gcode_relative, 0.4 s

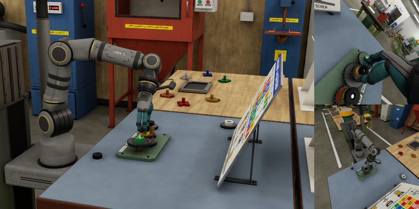R 426 -76 70, 0 1 -100, -3 -100 -1, 29, tips 12 19 104, 21 61 106, 5 61 105. Base. Camera 818 -1370 558, -25 92 -29, 96 27 1

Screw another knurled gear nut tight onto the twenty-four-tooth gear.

G91 G1 X-1.2 Y0.2 Z-0.1 A0.4 B0.0 C48.8 S31.5
M100 (middle) 0.0 -1.6 0.0
